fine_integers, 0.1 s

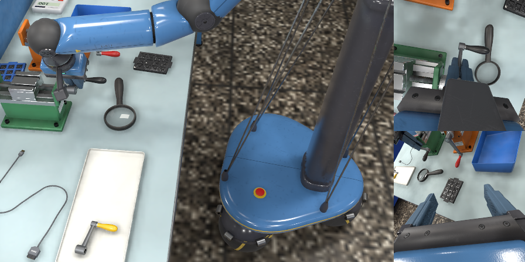R 441 -19 944, 55 61 -57, 56 -78 -29, 94. L 601 341 902, 6 -39 -92, -99 -14 0, 8. Base. Camera 140 1072 1672, 13 -64 -76, -98 -22 2
44064,-1895,94434,-23349,-5639,-10350,9400,60092,34126,90201,21489,-18628,4463,797,0,0,0

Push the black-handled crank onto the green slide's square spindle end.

43996,-1937,94463,-23340,-5639,-10362,9400,60024,34060,90267,21500,-18612,4454,1897,-38,-11,4
